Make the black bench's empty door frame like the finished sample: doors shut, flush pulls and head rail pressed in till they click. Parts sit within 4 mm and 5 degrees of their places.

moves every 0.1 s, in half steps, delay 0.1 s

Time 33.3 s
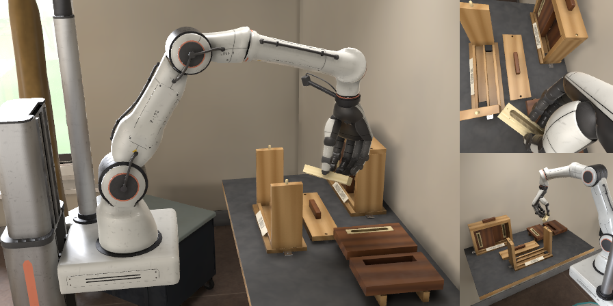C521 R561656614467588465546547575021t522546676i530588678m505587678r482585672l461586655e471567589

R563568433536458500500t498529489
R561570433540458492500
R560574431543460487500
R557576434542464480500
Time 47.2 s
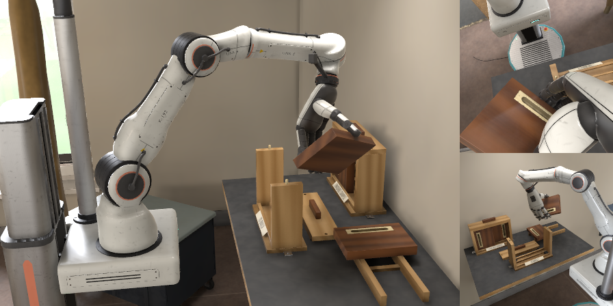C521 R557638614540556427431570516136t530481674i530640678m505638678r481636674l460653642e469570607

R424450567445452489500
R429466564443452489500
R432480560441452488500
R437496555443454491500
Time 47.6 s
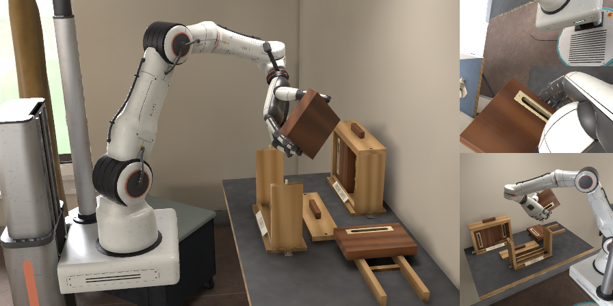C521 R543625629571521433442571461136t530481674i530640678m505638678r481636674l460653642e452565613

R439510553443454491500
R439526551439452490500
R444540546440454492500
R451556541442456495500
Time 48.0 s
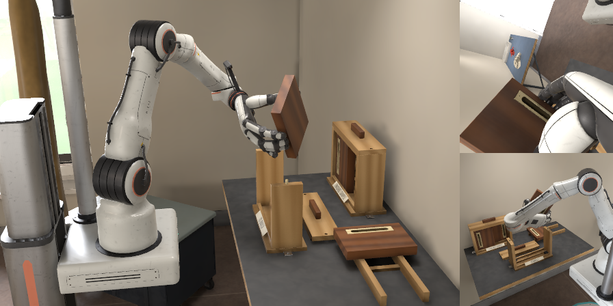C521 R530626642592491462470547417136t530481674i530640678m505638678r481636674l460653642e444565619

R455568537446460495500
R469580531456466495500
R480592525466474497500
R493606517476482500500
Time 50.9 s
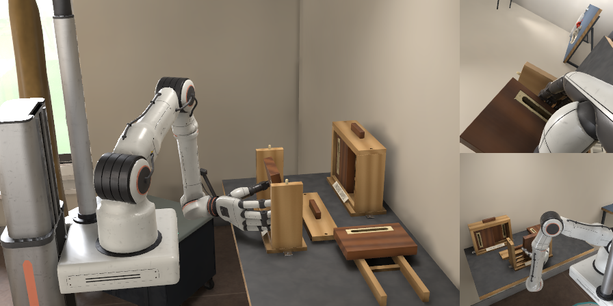C521 R524692656598481511510496401136t529481674i530639678m505638678r481636674l460653642e452611659

R522498500498502526500
R520498499498502524500
R514502500497500516500
R506506499
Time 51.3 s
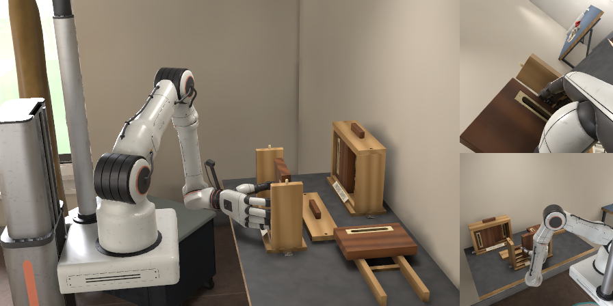C521 R529693656599497511511496401136t529481674i530639678m505638678r481636674l460653642e452603655

R502504500
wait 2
R500500498t498518504i500493501m500492500r500493501
R501500496t499500500i499500500m500499500r499500500
R499500496t500499500i500501500m500501500r500501500l500501499
R499500494t499499500i500502500m500502500r500502500l500502498
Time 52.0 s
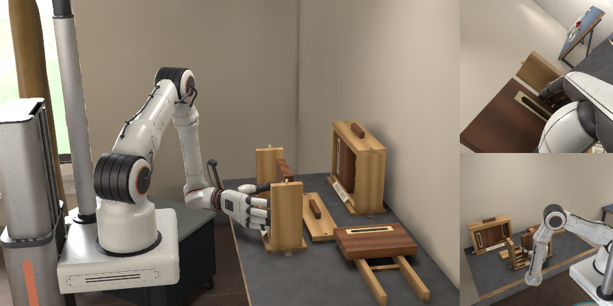C521 R530694656599499511511495401136t531479673i530640678m505638678r481637674l460653642e452603655

R499498494i500502500m500502500r500502500l500503498
R499496494502502500500t499500500i500503500m500503500r500503500l500504498
R494496499500512500500t496499499i500508498m500511499r500510499l500507494
R485498506500522500500t493496497i500510497m501513498r501514497l500508493
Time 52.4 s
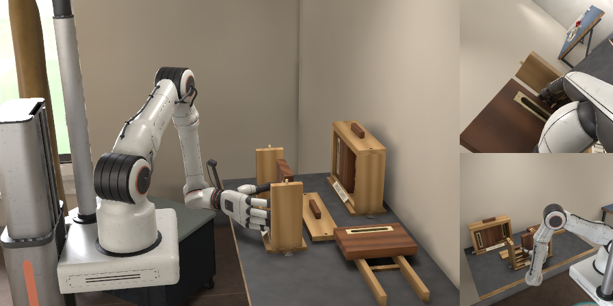C521 R530694656599498511511496401136t530476673i530643678m505641678r481639674l460657639e452602655

R478498511500530498500t493500498r501510497l500507494
R476498512500536498500t497503500r501506498l500503497
R474498512500540500500t502505502l500499500
R474498512500538500500t503504502r500501499l499499501
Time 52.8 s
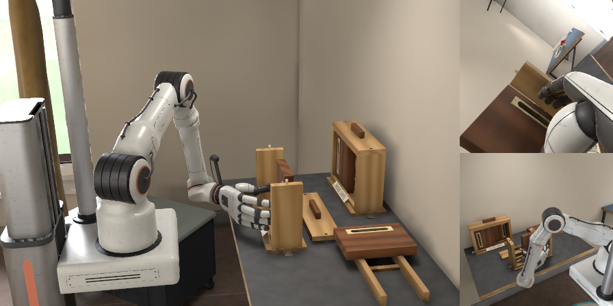C521 R525693657599498489489495401136t523475671i530653675m506654676r482653671l461661636e452607657

R477500502500532498500l499500500
R485502490500526498500t496501501l499499500
R494500473500516498500t496501500l500498502
R500498460t496503501l499500500
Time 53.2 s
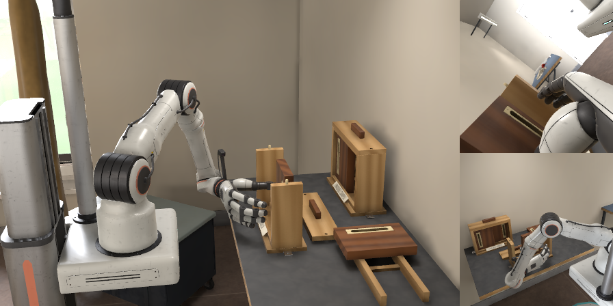C521 R520694657593499464464495407136t525477672i530653675m506654676r482654670l461656640e453613659

R503498454500502500500t496505501l499499501
R503500458t497505501l500497502
R501500468t497506502l500496502
R502498478l500498501
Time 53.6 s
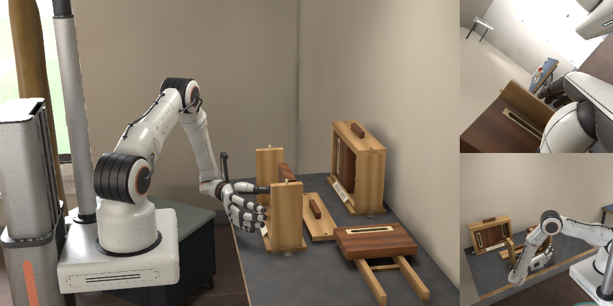C521 R520694648592498462462496408136t522477672i530653675m506654676r482654670l460653642e455611657

Rt499505501
R499498496
hold
Rt500503501
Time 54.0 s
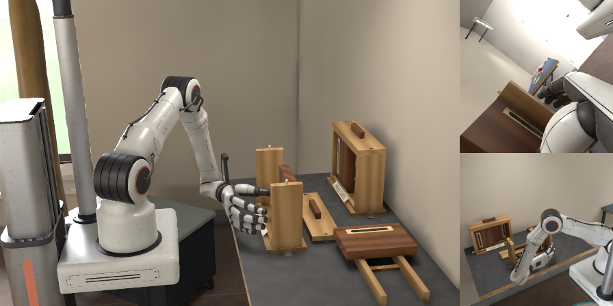C521 R521694646592498462462496408136t520480673i530653675m506654676r482654670l460651643e456610657

R496500499t500501500i500501499m500502499r500502499l500501499
R489500508t501501500
R475496518t501500499m500501499
R448480518t501498499l500501500
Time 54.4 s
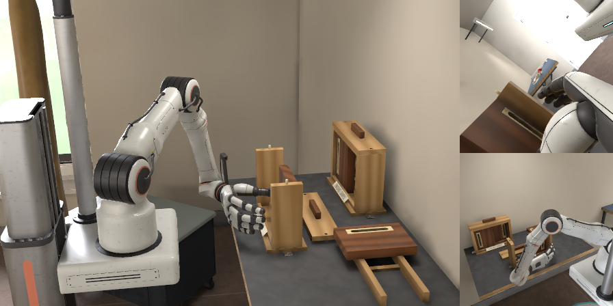C521 R519694647592499461461495408136t521481673i530654674m506655675r482656669l460652642e455610657

R427462511502500498500t501497500
R437448500508496489500
R461440490518494479500t500499500
R472426483527496470500
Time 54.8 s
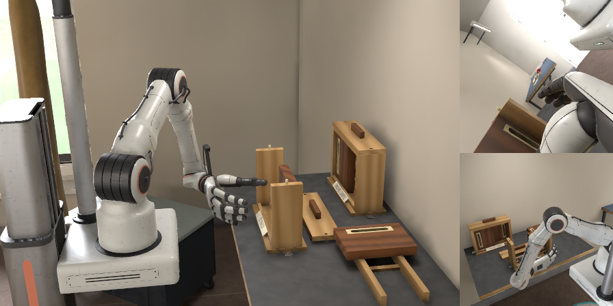C521 R506685649593495463463501407136t521478672i530654674m506655675r482656669l460653642e447603657

R473412479537498461500
R473404477548500453500
R478402474557504448500
R488404476566510444500
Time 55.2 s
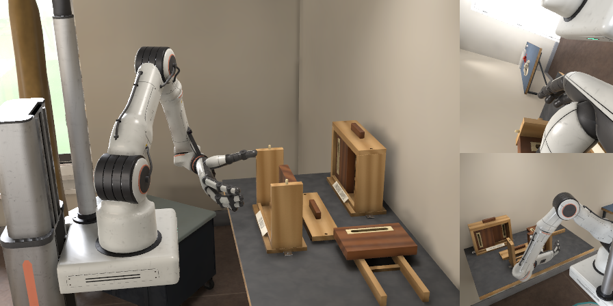C521 R500665645590479461472540413136t521478672i530654674m506655675r482656669l460653642e441586647

R497412479570518442500
R511426483570524444500
R521434485567528446500
R531440485567534446500
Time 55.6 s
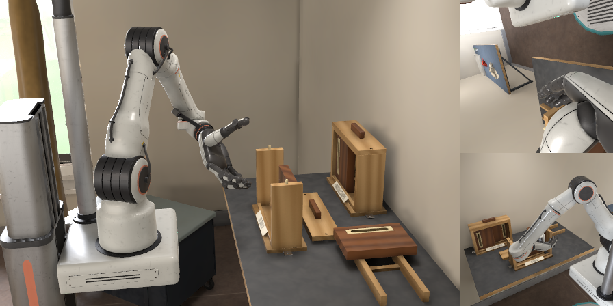C521 R500647640571471436491586450136t521478672i530654674m506655675r482656669l460653642e439570630

R538448488565538446500
R546454489562544443500
R551460486558546444500
R559468485556548444500
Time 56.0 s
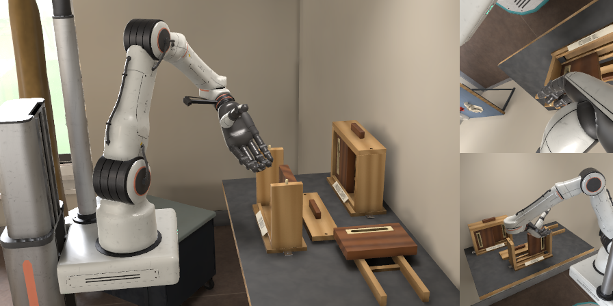C521 R507637636536487408523597495136t521478672i530654674m506655675r482656669l460653642e441563618

R563474484551550445500
R572480483549554445500
R576488482545556445500
R582498481541558444500
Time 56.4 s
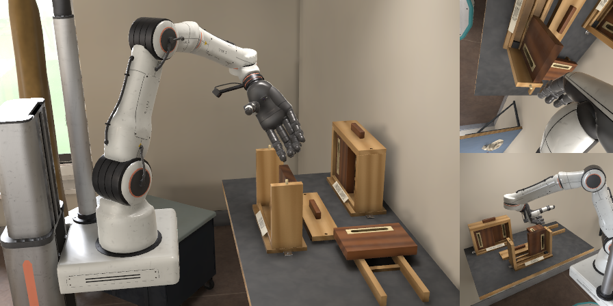C521 R519634632496519402563577512136t521478672i530654674m506655675r482656669l460653642e446562611

R587506477539560446500
R591514474537564445500
R591524474535564445500
R595538475531564444500
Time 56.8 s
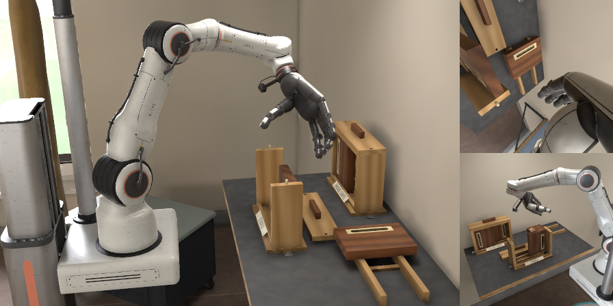C521 R537637629466554423590543491136t521478672i530654674m506655675r482656669l460653642e454564610

R598548473529566446500
R596558471526566450500
R594568471524566451500
R590580472522564453500
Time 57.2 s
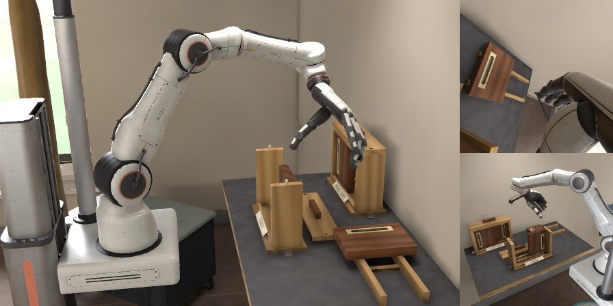C521 R559650626461582458585514449136t521478672i530654674m506655675r482656669l460653642e466570609

R583586473517562454500
R575592474515560458500
R567598476515558460500
R560602477514554464500
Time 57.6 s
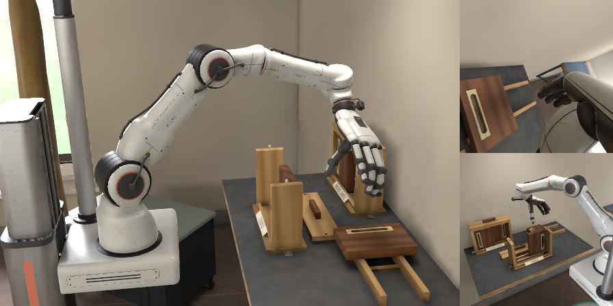C521 R576666622474595483558501419136t521478672i530654674m506655675r482656669l460653642e480580610

R552598478511550467500
R539588482509544471500
R527572486505534479500
R516552488503522484500
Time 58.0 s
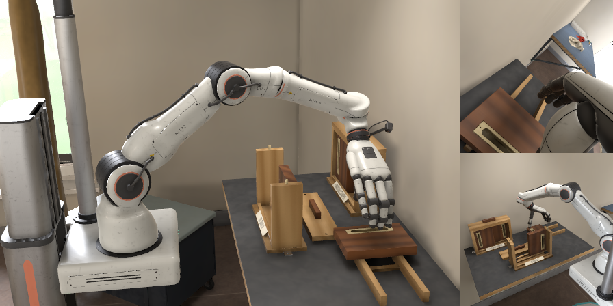C521 R590689618496600499520500402136t521478672i530654674m506655675r482656669l460653642e490591610

R509532493502514490500
R501512496
R498504498
hold
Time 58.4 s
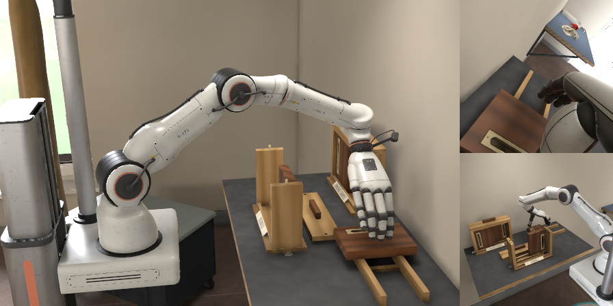C521 R592695617501600500510500401136t521478672i530654674m506655675r482656669l460653642e493596611

hold
R502522500
R508544501502500498500
R506558499
R500550498
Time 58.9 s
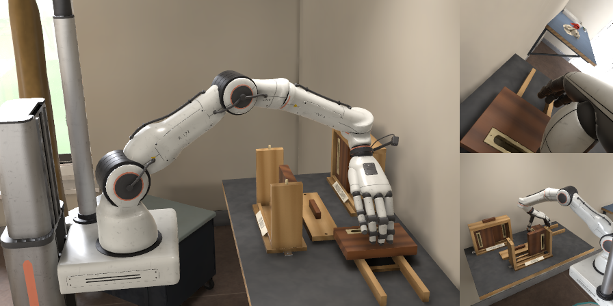C521 R593700618502600501511500401136t521478672i530654674m506655675r482656669l460653642e495599611

R498540498
R498526498
R498514498
hold
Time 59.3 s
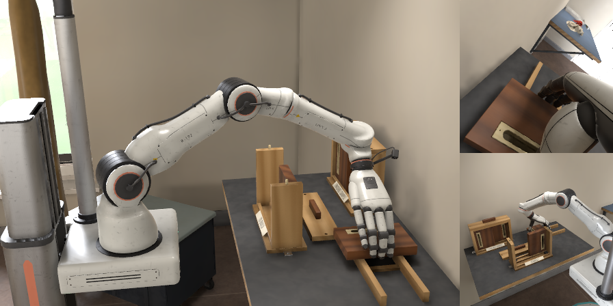C521 R594709618502600501511501401136t521478672i530654674m506655675r482656669l460653642e497603612

hold
hold
Rt503520505i500485504m500483502r500483504
Rt503522506
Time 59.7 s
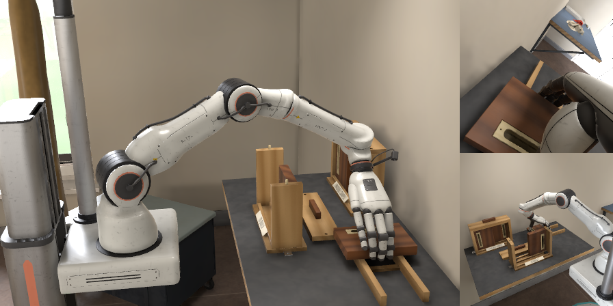C521 R594710618502600501511501401136t521479672i530653674m506654675r482655669l460653642e497603612

Rt503518504i500485503m500484501r500484503
Rt502516504i500483503m500484501r500483502
Rt501520504i500483503m500483500r500483502
Rt501530506i500483503m500483500r500483502
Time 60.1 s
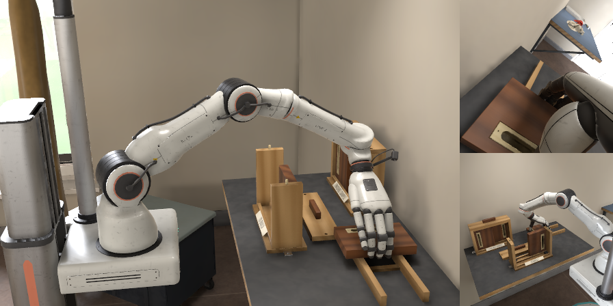C521 R594710617502600501511501401136t526484674i530641677m505640677r482639673l460653642e497603612

Rt500536506i501483502m500483499r500483501
Ri501483502
Ri501484502r501485501
hold
hold
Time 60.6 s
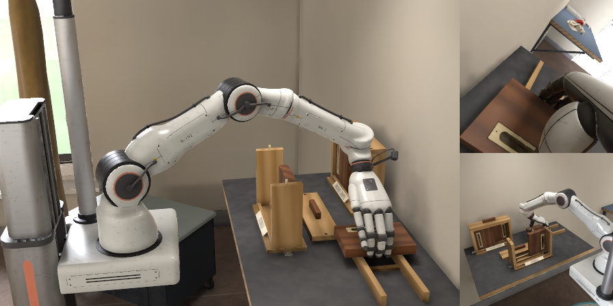C521 R594710617502600501511501401136t528481674i530639677m505638677r481636673l460653642e497603612

R498498500
R498496500
R498490498
R498480498
R498468498
R498458500
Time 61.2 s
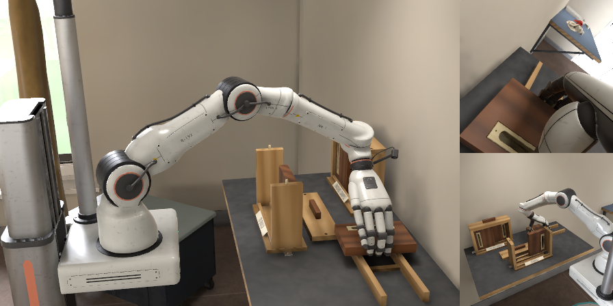C521 R594708618502600501511501401136t530481674i530639677m505638677r481636674l460653642e497602612

R496444501499496504500
R491434505497488506500
R484424510494478511500
R475420516489468518500
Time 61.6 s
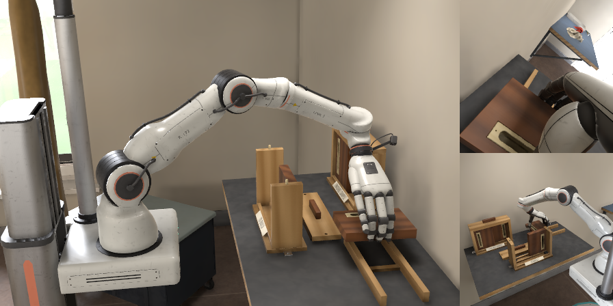C521 R592696618499600499517499401136t530480674i530639677m505637677r481636674l460653642e494597611

R464412523486456526500
R453408527483448532500
R445406530480442533500
R440412531478442535500
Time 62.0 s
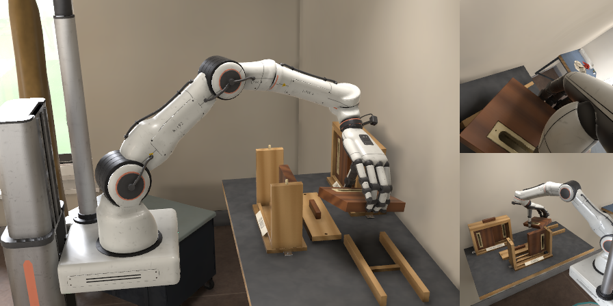C521 R583678623482597484550495414136t531480674i530639677m505637676r481635674l460653642e487588613

R436410532476440539500
R432410532473440540500
R430414531471442540500
R428418531472444538500
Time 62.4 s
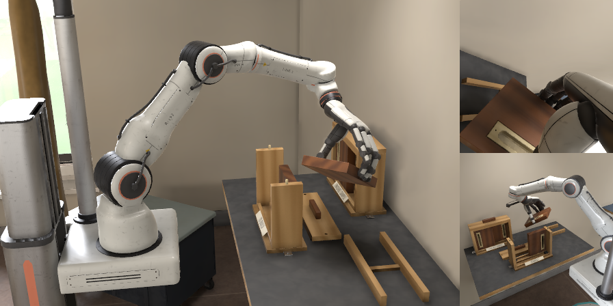C521 R568658629470584454584500446136t531480674i530639678m505637677r481635674l460653642e475578615

R428422529469446540500
R427426527467446539500
R427432527467448541500
R425434528463448541500
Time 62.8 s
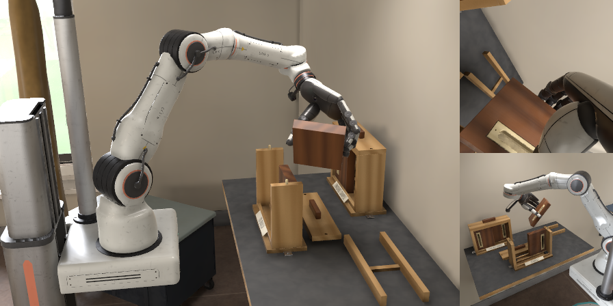C521 R553641634476561425597518483136t532481674i530639677m505637676r481635674l460653642e463571615

R427440527461450540500
R427448525459452540500
R432456521457454540500
R432462519455456539500
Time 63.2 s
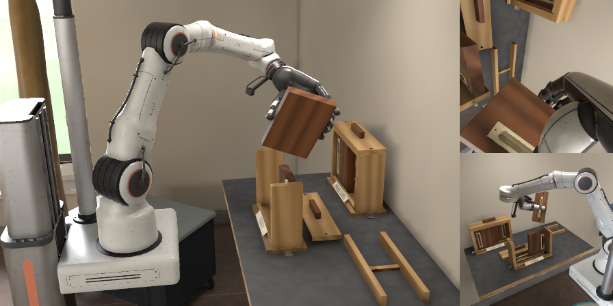C521 R538627639497530405588545511136t532481674i530639677m505637676r481635674l460653642e452565615

R436468518453458539500
R438474518449460538500
R441482517447464538500
R443488515445464538500
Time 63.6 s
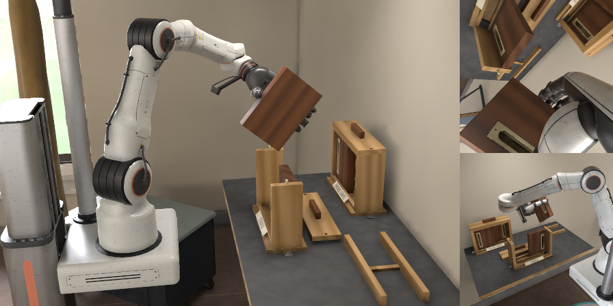C521 R528620642522501402570570517136t532481674i530639677m505637676r481635674l460653642e444562614

R449496512444468535500
R454502511442470533500
R458510511440472533500
R460514510438474533500
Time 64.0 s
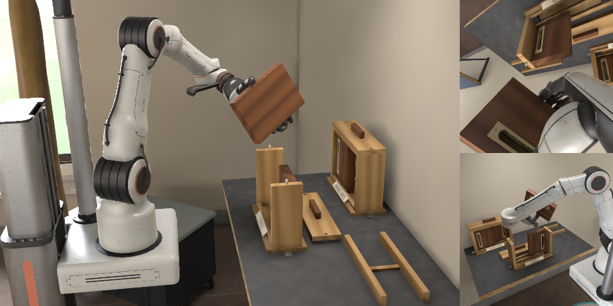C521 R518617647551472419546589498136t532481674i530639677m505637676r481635674l460653642e438561615

R464522510436478532500
R468528509436480530500
R474534508435482528500
R478538509435484528500
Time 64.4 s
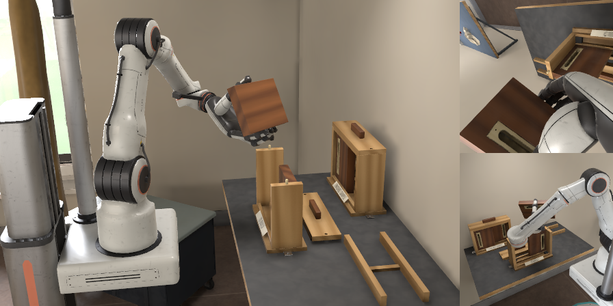C521 R511622652576454454526586456136t531481674i530639677m505637676r481635674l460653642e435563618

R482544509433488526500
R488550510433490526500
R492560511431494525500
R494568513431496525500
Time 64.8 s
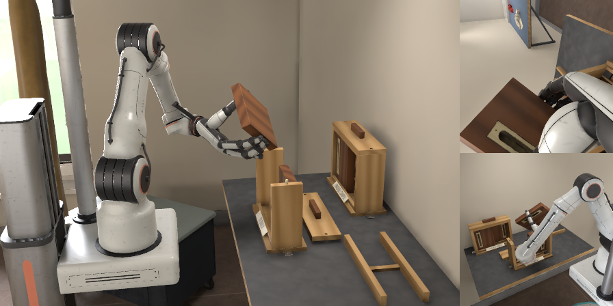C521 R508632656589456487517558420136t531481674i530639677m505637676r481635674l460653642e434567626

R499576516433498524500
R506584515438500522500
R512594514448500518500
R515602510459500514500
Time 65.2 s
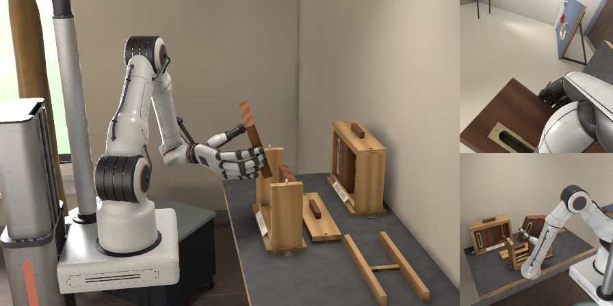C521 R509651661595471507511515402136t530481674i530639677m505637676r481635674l460653642e435577640

R519606507472500510500
R522604503485500506500
R518590501493500503500
R515574496
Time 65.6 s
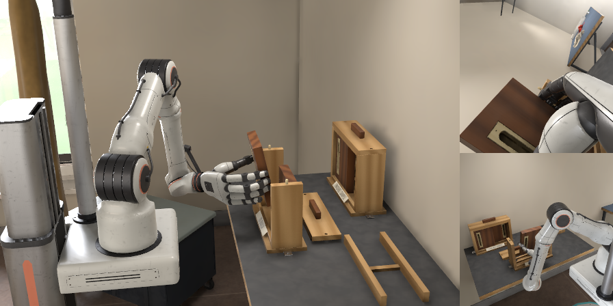C521 R513675664597477511510496401136t530480674i530639677m505637676r481635674l460653642e441596655

R511548496
R507526497
R502510498
hold
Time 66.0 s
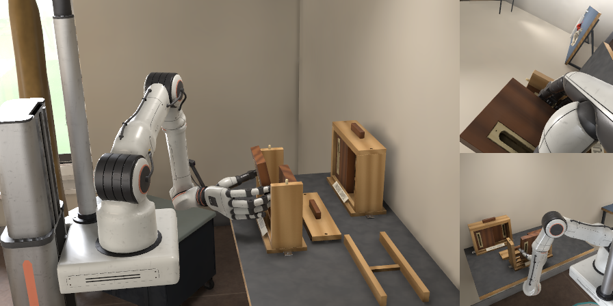C521 R515685663597477511510496401136t530480674i530639677m505637676r481635674l460653642e444607660

hold
hold
R501514506497500504500
R502530512495500503500
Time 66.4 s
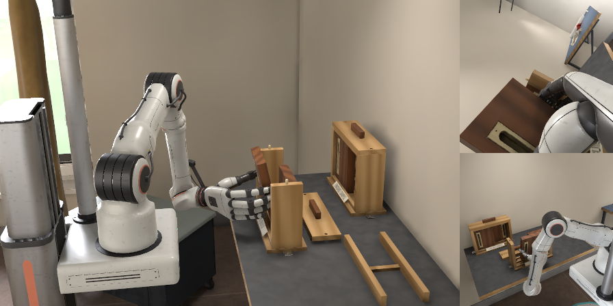C521 R515686663597478511510496401136t530480674i530639677m505637676r481635674l460653642e444607660

R503528509
R500516500
R492506497
R488500496499500504500
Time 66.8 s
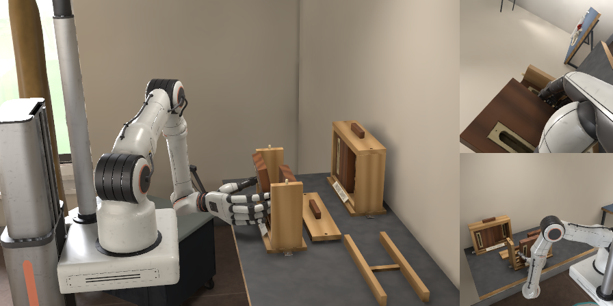C521 R515691665597480511510494401136t530480674i530639677m505637676r481635674l460653642e444612662

R500498498498500512500
R514496498499500520500
R522498500498502526500
R520498501498502526500
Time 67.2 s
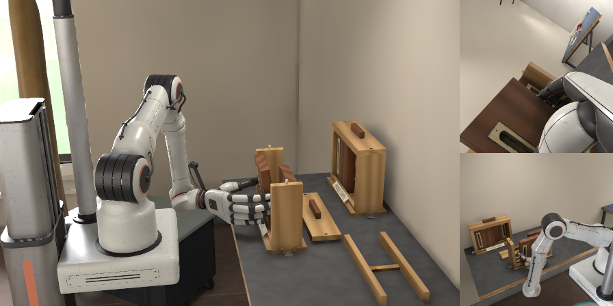C521 R517692665599489512511494401136t530480674i530639677m505637676r481635674l460653642e443609661

R514502500499500516500
R506506499
R502504498
hold
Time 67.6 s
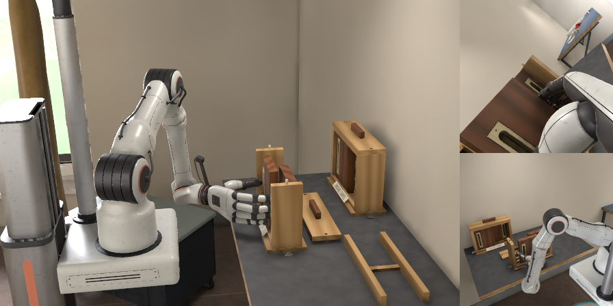C521 R519694666599499512512494401136t531481674i530639677m505637676r481636674l460653642e444604658

hold
R502502500t498519505i500492502m500492500r500493501
R502502502t499500500i499500500m500500501r500500501
Rt500499500i500501500m500501500r500501500l500501499
R500500502t499499500i500501500m500501500r500501500l500502498
R500498502t499499500i500501500m500501500r500502500l500503498
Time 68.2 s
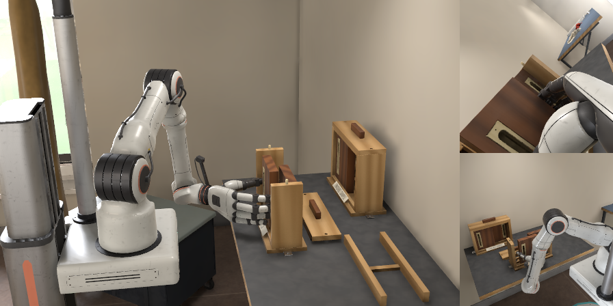C521 R519694666599499511511494401136t531478673i530641677m505639677r481637674l460653642e444604658

R500498502500498500500t500499500i500502501m500502500r500502500l500503498
R492498497500490500500t496497498i500508499m500511500r500507500l500505496
R483498489500478500500t494495496i500514496m500518497r501515496l501507494
R478498486500470500500t493493495i500515493m500516495r501516494l501507494
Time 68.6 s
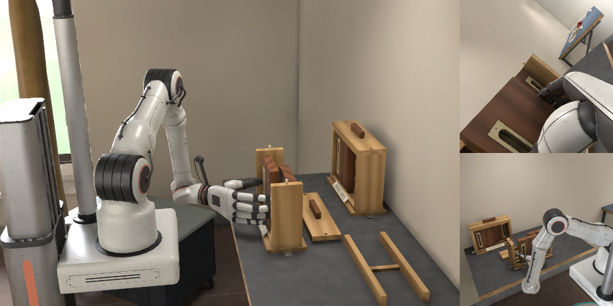C521 R519694666599499515515494401136t530475672i530647677m505645677r481642674l460656640e443604658

R474498488500466500500t495497497i500508495m501508496r500512494l500506495
R478498500500474500500t497501500i500502497m501502498r500506497l499504496
R483498518500484500500l499502498
R490500535500492500500t500502500i500501498m500499500l499499501
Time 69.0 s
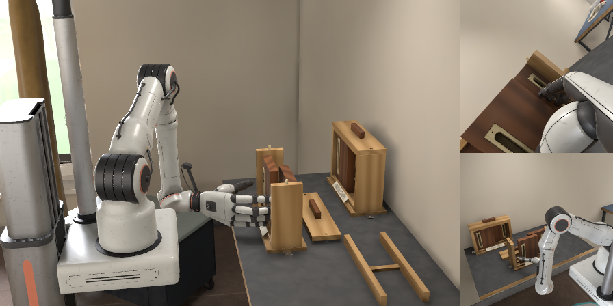C521 R514694666593499537537494407136t522472669i530657673m506660672r482659667l461663634e439600657

R495500544t500502500l499500501
R495498546l499499501
R495498542l500497502
R497498530i500497501l500497503
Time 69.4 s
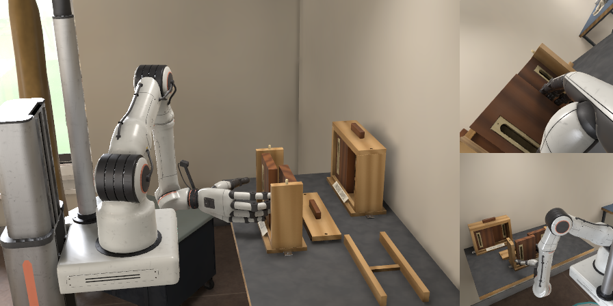C521 R512694674592499540540494408136t522474669i530661670m506660672r482659667l460660636e437601658

R499500518i500497501
R498500510i500496501m500498500
hold
R499498504i499493502
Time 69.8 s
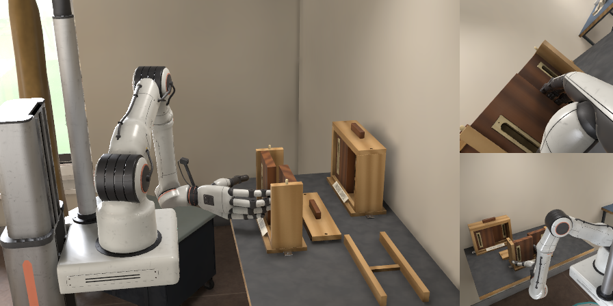C521 R511694679592499539539494408136t522474669i530662669m506662671r482660667l460657639e436602659

Ri499492503m499495501
R498498502t500502502i500495502m500497501l500497502
R492498489t500507505i500497501m500498500l500492506
R479496476t500512506i500498501l500489507
R452482468t500512505m500499500l500490506
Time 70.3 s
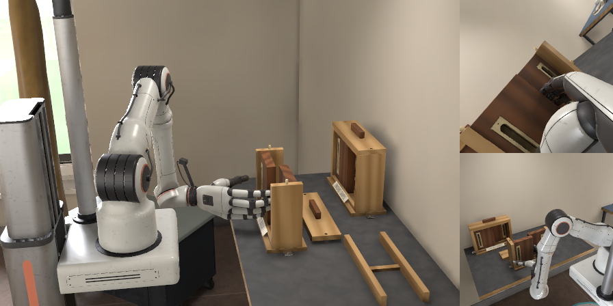C521 R510694678592499540540494408136t521478673i530660670m506660671r482660667l460651643e435602659

R432464469t500513503m500501500l500492505
R448444482506500501500t500509501
R479432495512502502500
R492422499524502502500t500498500l500498501
